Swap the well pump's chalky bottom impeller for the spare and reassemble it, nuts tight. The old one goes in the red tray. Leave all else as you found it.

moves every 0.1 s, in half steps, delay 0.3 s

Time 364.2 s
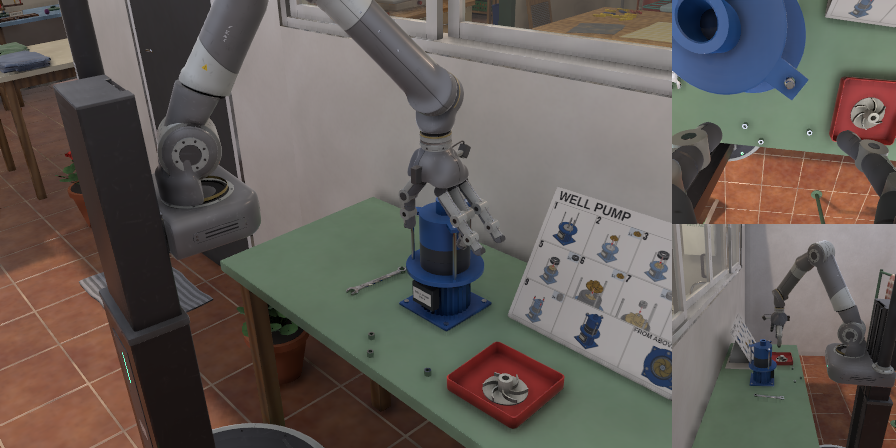C527 R537667543500600500584500446103t500431676i530625657m500557678r470624657e470530568

R483570440500412498500t500510500m500488487
R484574444500412498500t500510500m500487484
R487578449500414498500t500510500m500489488
R487582453500414500500t500510498m500490494
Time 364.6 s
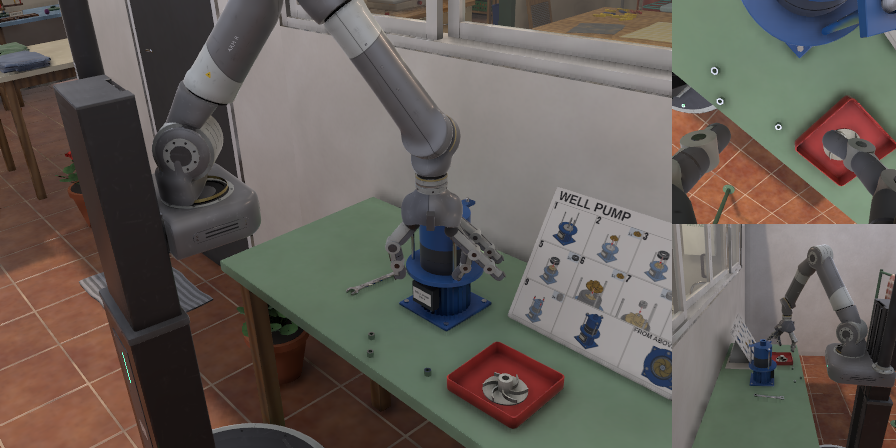C527 R534680531500600500600500501081t500439676i530625657m500543674r470624657e477535554

R491584463500414500500t500512491m500491498
R492586471500416498500t500512487m500495500
R493578483500428498500t500512484m500495500
R497566492500444498500t500511488m500495500
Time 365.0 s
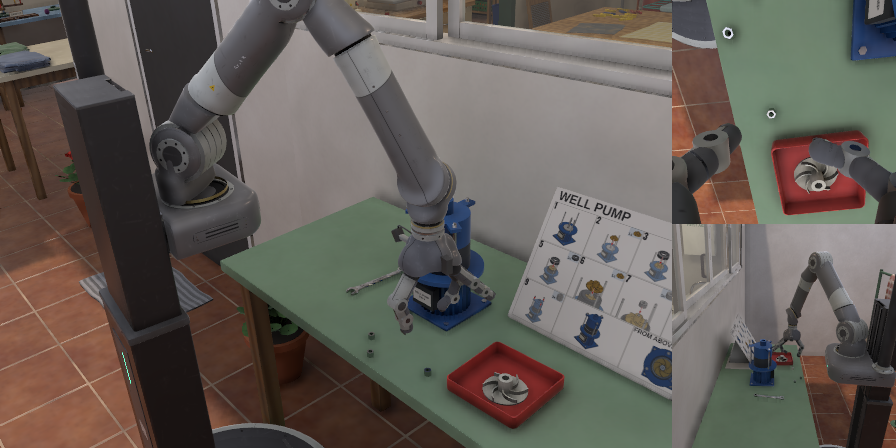C527 R531698520499600500577500564056t500450675i530625657m500530660r470624657e484546538

R500540498500468498500t500509494m500496500
R500514500t500507498
Rt500506500
Rt500505501
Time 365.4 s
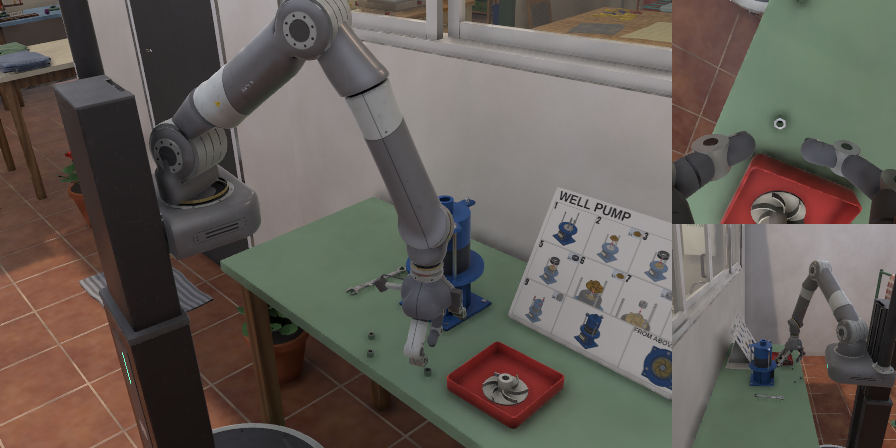C527 R530714516500600501535500593032t500467657i530625657m500522660r470624657e489556528

R500500498t500503500i500499501m500498499
R500516498t500501500i500500501m500499500
R498536498498502500500t500502499i500499501m500496498
R500538500t500506497i500494505m500490495r500497503
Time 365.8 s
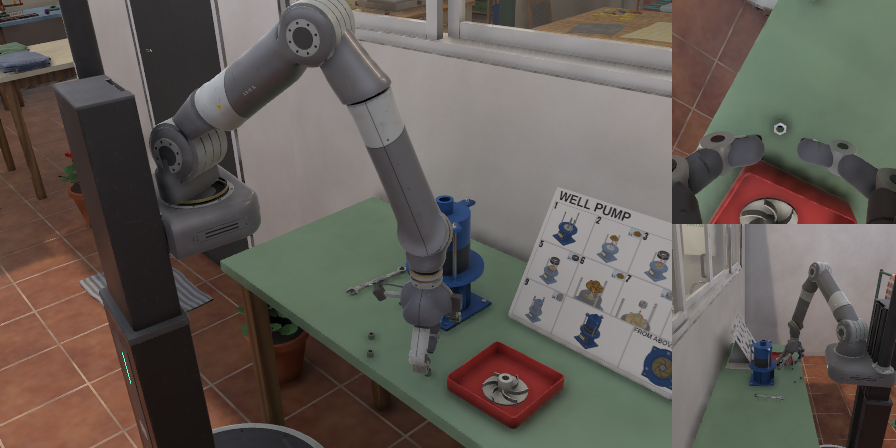C527 R530714516500600500536500593026t500473658i530625657m500522660r470624657e489556528

R500528502500502500500t500501500i500499500m500500501r500500499
R498514500t500502501i500504496m500504502r500501499
Ri500507494
R500500500
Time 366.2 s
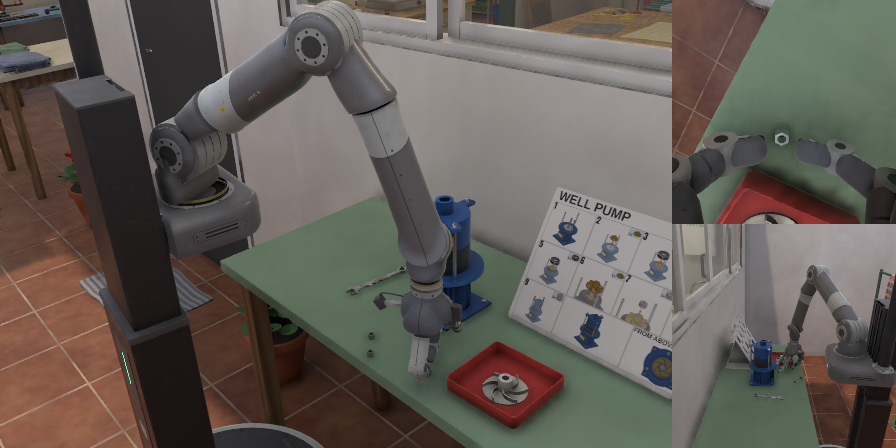C527 R530721516500600500536500593017t500475656i530619662m500516657r470623658e493561528

hold
Rt500504500m500498500
Rt500507500m500495500
hold
